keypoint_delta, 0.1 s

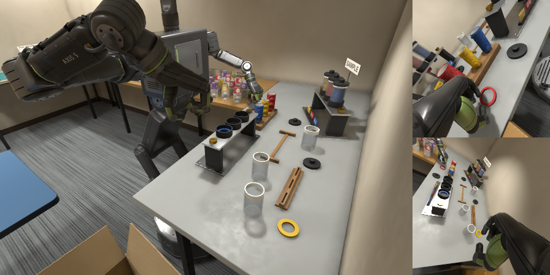R -47 210 419, -1 100 0, 89 1 46, 11, tips 18 29 106, 18 65 108, 6 43 74, -10 40 66, -21 39 60. L 263 530 1231, 1 100 0, -41 0 91, 9, tips 18 -30 106, 18 -64 107, 6 -43 74, -10 -40 66, -21 -39 60. Base. Camera 573, -3 53 85, 100 6 0

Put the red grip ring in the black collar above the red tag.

R500500500496500498504500502t500499500i500500500m500500500r500500499l500501500 L500508499498501503502501495t500500500i500500500m500500500r500500500l500500500 B500500500
